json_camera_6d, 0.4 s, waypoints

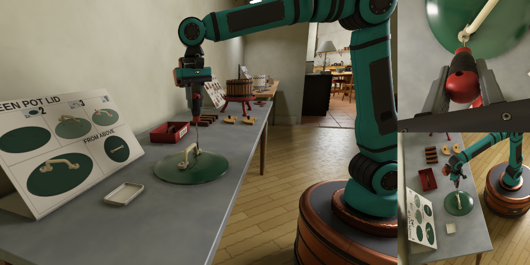R -11 -98 737, 5 96 28, -89 17 -43, 31. Camera 319, -5 -96 -28
{"arm": {"position": [-0.011, -0.098, 0.737], "rotation": [0.461, 0.232, -0.856, -0.886, 0.172, -0.431], "gripper": 0.031}}

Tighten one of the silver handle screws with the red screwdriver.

{"arm": {"position": [-0.012, -0.119, 0.731], "rotation": [0.518, 0.217, -0.827, -0.854, 0.191, -0.485], "gripper": 0.021}}
